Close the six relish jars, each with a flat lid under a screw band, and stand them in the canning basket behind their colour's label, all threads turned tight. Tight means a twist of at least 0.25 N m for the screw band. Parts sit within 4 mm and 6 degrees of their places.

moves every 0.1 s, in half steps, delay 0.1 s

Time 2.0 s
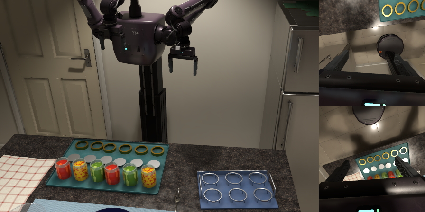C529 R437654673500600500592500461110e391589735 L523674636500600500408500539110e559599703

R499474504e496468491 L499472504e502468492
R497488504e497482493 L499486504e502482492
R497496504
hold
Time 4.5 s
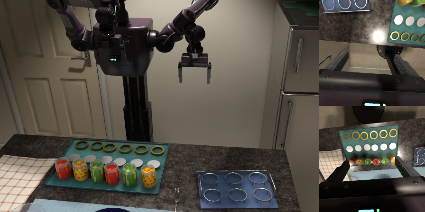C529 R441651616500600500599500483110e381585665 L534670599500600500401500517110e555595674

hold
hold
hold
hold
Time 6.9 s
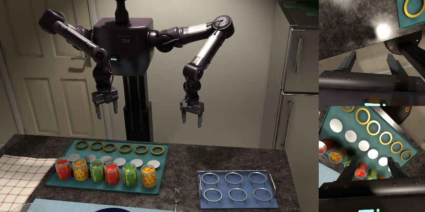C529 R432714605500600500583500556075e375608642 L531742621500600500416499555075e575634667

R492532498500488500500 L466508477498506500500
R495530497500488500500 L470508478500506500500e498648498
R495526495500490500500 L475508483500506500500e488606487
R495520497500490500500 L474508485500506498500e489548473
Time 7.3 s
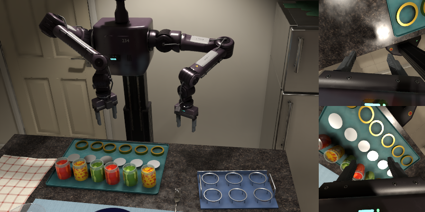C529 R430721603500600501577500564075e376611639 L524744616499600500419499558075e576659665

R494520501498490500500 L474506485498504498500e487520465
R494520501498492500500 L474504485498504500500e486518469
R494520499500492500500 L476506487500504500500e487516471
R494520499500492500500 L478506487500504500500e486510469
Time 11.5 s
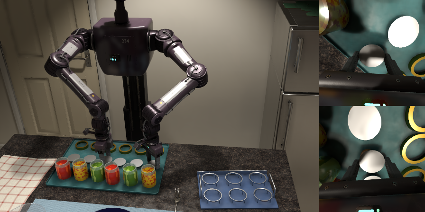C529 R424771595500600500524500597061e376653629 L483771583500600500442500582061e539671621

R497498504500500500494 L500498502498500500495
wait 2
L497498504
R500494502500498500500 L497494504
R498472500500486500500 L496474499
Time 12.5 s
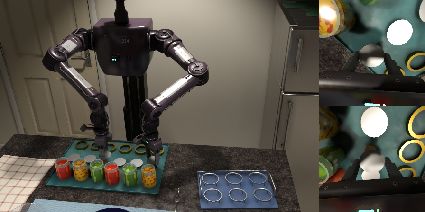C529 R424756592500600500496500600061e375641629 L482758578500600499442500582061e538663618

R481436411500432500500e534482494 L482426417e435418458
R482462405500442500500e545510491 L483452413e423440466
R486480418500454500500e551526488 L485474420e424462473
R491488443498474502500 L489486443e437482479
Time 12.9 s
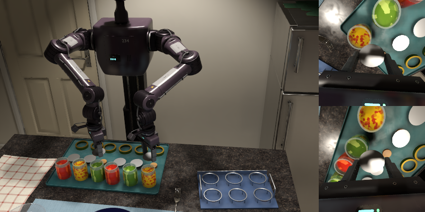C529 R420744572501600501451500587061e383640628 L479744560500600501442499582061e524649611

R494490466 L494490468
R496492489 L498494489
hold
hold
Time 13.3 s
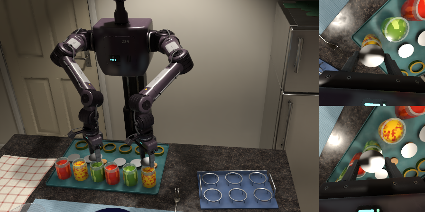C529 R419743565500600500445500583061e386641628 L478743553500600500442500582061e519648610

hold
hold
hold
R497500504
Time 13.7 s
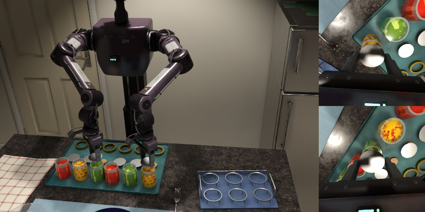C529 R419743565500600499445500583061e387641628 L478743553500600500442500582061e519648610

L499500506
R497500505
L499498504
hold
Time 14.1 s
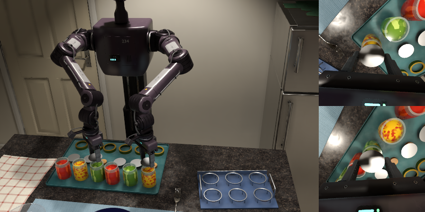C529 R419743565500600499445500583061e386641628 L478743553500600500442500582061e519648610

hold
R499514504 L499514504
R499530504e513540496 L499530504
R499534504e511546496 L499534504
R497530505e511536498 L500528502498500502500
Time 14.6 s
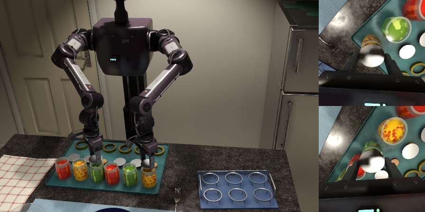C529 R419747565500600500445500583061e387647627 L478748553500600501442500582061e518651610

R497520505 L499518504
R497510505500500500511 L501508506500500500511
L499502504
hold
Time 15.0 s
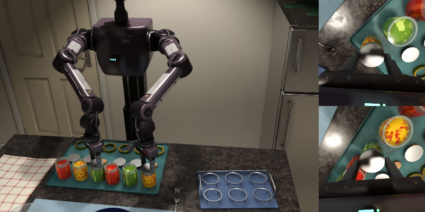C529 R419752565500600500445500583061e388649627 L478752553500600500442500582061e518652610

hold
hold
hold
hold
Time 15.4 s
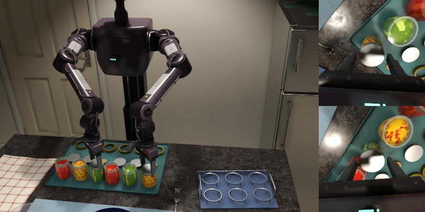C529 R419752565500600500445500583072e388649627 L478752553500600500442500582072e518653610

L499498506
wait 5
R499498506 L499496504
hold
hold
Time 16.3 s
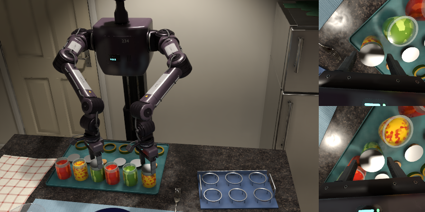C529 R419752565500600500445500583072e388649627 L478752553500600500442500582072e518652610

hold
R498486518500488498500 L500482518
R501476537500472500500 L505470538
R504488564500444500500 L511476567498502500500
R509508589500418500510 L516494595500504500510
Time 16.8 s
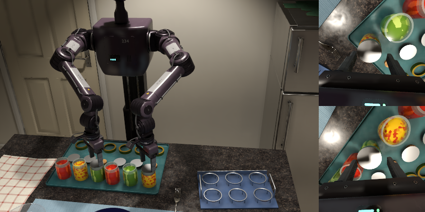C529 R420749570500600500432500574072e381643628 L479748558500600500442500582072e527650612

R509522600500408500500 L517504607500504500500
R509528600500408500500e472494507 L515512607500504500500e556500524
R509530596500408500500 L514520603502504500500e543502521
R507530595500406500500e481504504 L515526601502504500500
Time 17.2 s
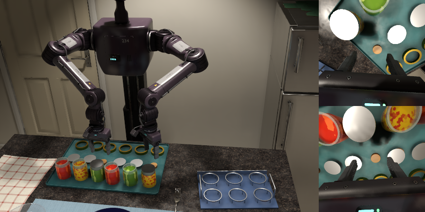C529 R422753589500600499402500522072e375640630 L483749578500600499445501583072e538650617

R507530595500406500500e485508503 L513536598500504500500
R507528595502408500500e483518503 L514542595500504500500
R507524585502408500500e485526501 L514540584502504500500
R506522575500412500500e477536504 L512538574502504500500
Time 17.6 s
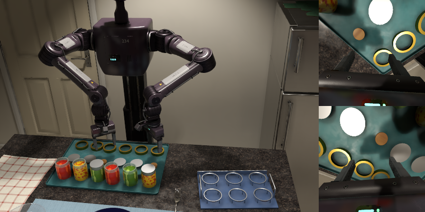C529 R424760609500600500412500452082e371641630 L486757599500600499447501585082e547653622

R504516554500432500500e485532503 L506530552
R503512535500458500500e494524501 L502518533500502500500
R500504518500480500500e496514501 L502508519
hold
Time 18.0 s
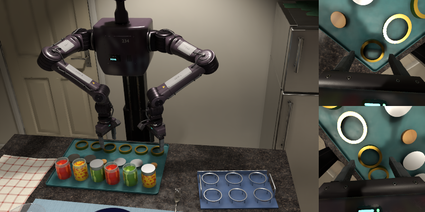C529 R425764622500600499449499414082e368648631 L488764611500600500449500586082e550656625

hold
hold
hold
hold
R498500500 L498498500
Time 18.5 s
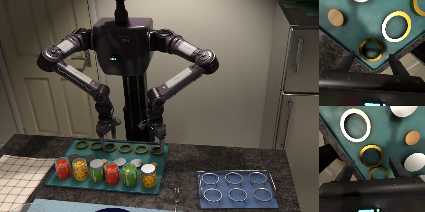C529 R425764622500600500449500414082e368648631 L488764612500600500449500586082e550656625

R500500500 L496498499
hold
hold
hold
R497516504 L500516502
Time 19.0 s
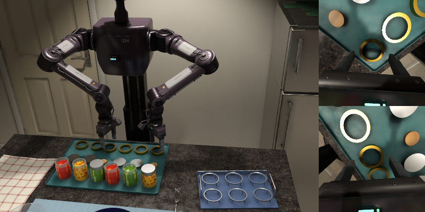C529 R425764622500600500449500414082e368648631 L488764611500600500449500586082e550656625

R499532504e500532500 L500532502
R500536502e495546503 L498536502
R498530502e497538504 L498530502
R497524504 L500522502
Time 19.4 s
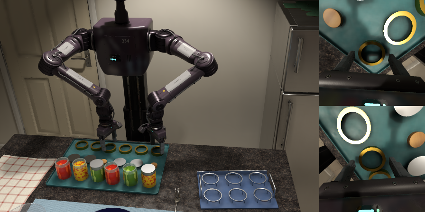C529 R425770622500600500449500414082e368656631 L488770611500600500449500586082e548660624

R499514504 L499514504
R499506504 L499506504
hold
hold
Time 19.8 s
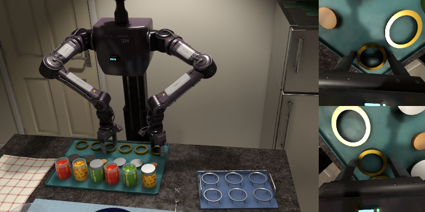C529 R425773622500600500449500414082e368657631 L488773611500600500449500586082e548661624

R498500502500500500478 L498498502500500498478
hold
hold
hold
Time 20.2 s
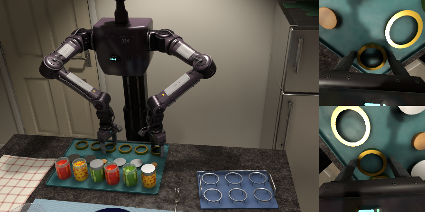C529 R425774622500600500449500414077e368657631 L488773611500600500449500586069e547661623

hold
hold
hold
hold
R498474489500488502500 L496474489498488500500
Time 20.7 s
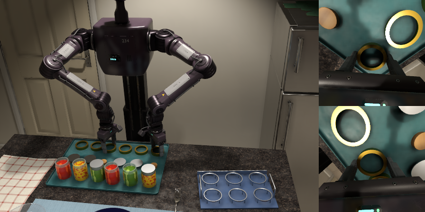C529 R425773622500600500449500414069e368657631 L488773611500600500449500586069e547661623

R496448471497472504500 L492450468496474499500
R492436437497454505500 L487440432492456500500
R488432406498438510500 L481436400490440500500e474474478
R488434387500430512500 L478438384490432500500
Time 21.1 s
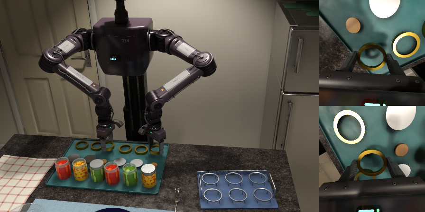C529 R424761608496600497481496402069e372645630 L485761597501600495425504566069e546656622

R487438383499428514500 L477440379489432502500
R485442381499430514500 L477442381489432504500
R487446383499432514500e560482494 L478442385489432504500
R490456398500444512500e558502493 L482452398489432506500
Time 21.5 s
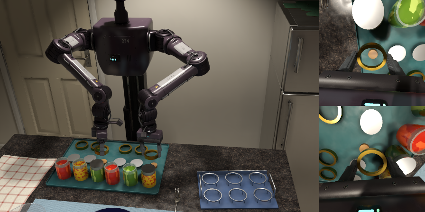C529 R421748581488599493534498406069e384636628 L481749570503599489402505518069e536654616

R491466414500460508500e556506495 L483462413487436505500
R492476439499478504500 L486476438489452504500
R495486464500492502500 L491486464493470505500
R497494485 L497492485495486503500
